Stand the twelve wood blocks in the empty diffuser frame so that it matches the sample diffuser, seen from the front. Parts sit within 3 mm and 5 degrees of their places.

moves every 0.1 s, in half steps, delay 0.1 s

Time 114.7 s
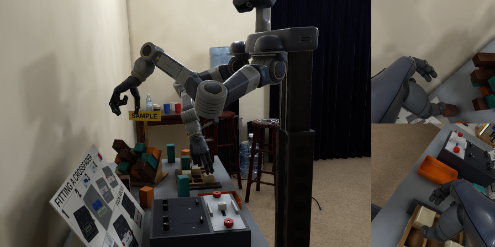C512 R516613555521598501507500400052t515513624i524580625m507580625r490540566l478540559e493537653 L440547536500600499600500492052t515487624i524419625m506420625r490460567l479461559e515532484

R504486502
R503496500
hold
hold
B494499496
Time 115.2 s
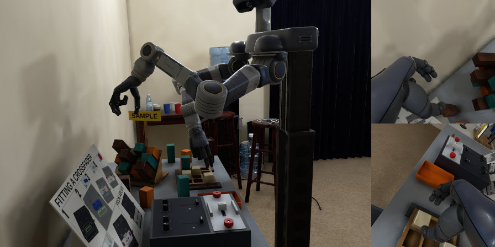C512 R516607555521598502507500400052t515513624i524580625m507580625r490540566l478540559e492534654 L440548536500600499600500492052t515487624i524419625m506420625r490460567l479461559e515532484

B481498489
B466497480
B453497473
B446496469
B444496468
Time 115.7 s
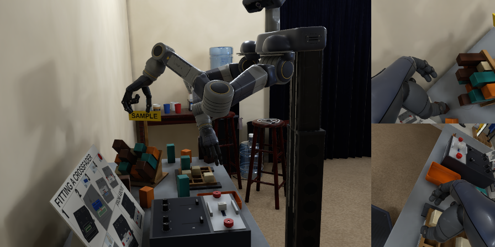C512 R530607562521598500501500400052t515513624i524580625m507580625r490540566l478540559e509534661 L453548548500600499599500486052t515487624i524419625m506420625r490460567l479461559e523532489

B447496470
B455497475
B469498482
B484499490
hold
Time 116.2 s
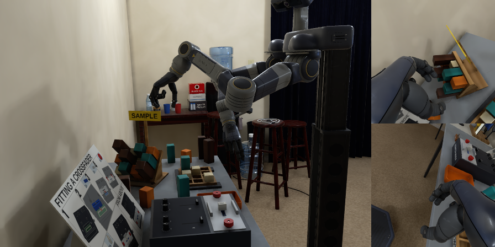C512 R552607571521598498491500400052t515513624i524580625m507580625r490540566l478540559e543534671 L475547564500600499597500477052t515487624i524419625m506420625r490460567l479461559e539532500

hold
hold
hold
hold
hold
